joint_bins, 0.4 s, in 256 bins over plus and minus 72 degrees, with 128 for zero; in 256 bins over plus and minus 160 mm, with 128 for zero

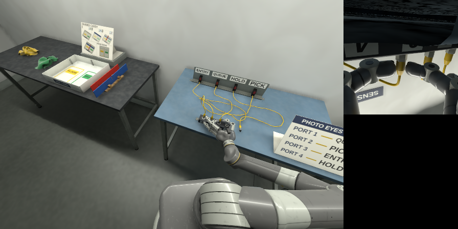R joints 99 90 44 128 -45 -57 -124, 564 -229 65, 100 -5 -7, 5 100 -3, 13, tips 0 -19 157, 30 99 175, 0 17 160, -30 94 177. Torso joints 827. Base. Camera 16 149 832, 63 -6 -77, -10 -100 0

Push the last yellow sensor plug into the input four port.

129 127 126 129 127 126 130 26 128 128 129 128 142 119 128 128 128 128 144 118 130 128 128 128
